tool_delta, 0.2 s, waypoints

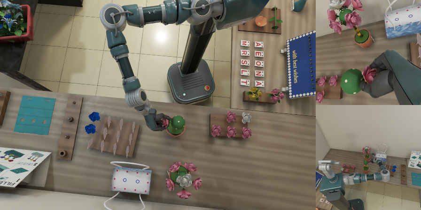R 43 976 138, 80 60 8, -27 47 -84, 10, tips 16 28 124, 16 62 125, 7 44 66, -10 42 59, -21 40 53. Base. Camera 1238, 0 97 22, 100 0 0

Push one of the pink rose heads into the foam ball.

R494492501486510513490t501505499i501496499m500500500r500500500l500500500 B500500500
